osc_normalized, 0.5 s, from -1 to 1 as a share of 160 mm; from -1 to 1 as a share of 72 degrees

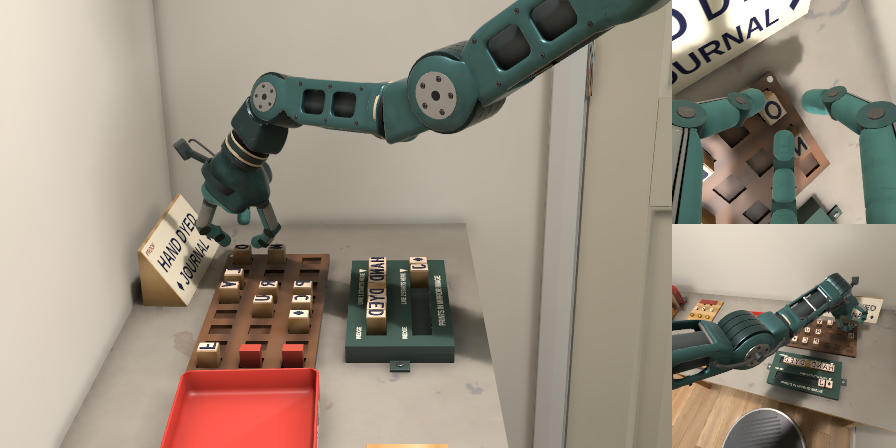R 397 -554 62, -13 -48 -86, -98 -8 19, 35, tips 0 -26 153, 22 12 152, -23 13 153. Camera 713 736 601, -31 -87 -37, -94 35 -3

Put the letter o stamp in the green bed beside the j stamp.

[0.005, -0.009, -0.068, 0.000, 0.000, 0.000, 0.53, 0.000, 0.000, 0.000, 0.000, 0.000, 0.000, 0.000, 0.000, 0.000]
